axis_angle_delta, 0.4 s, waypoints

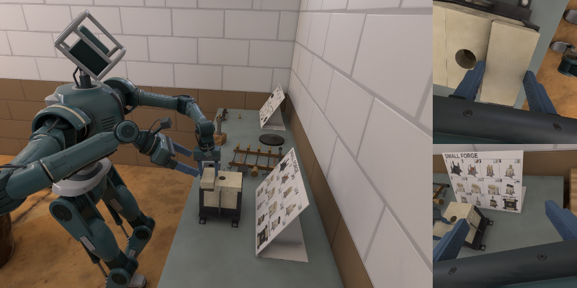R 486 -273 415, 79 30 -54, 36 -93 0, 110. L 501 28 191, 7 1 -100, -100 0 -7, 56. Base. Camera 631 -977 826, -9 89 -44, 99 11 2

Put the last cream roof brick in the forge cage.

right position: 0.0 0.0 0.0; rotation: -0.49 0.87 0.12 0.5
left position: 0.0 0.0 -1.0; rotation: -0.34 0.58 -0.74 0.7; gripper: 4.6
base: 0.0 0.0 0.0
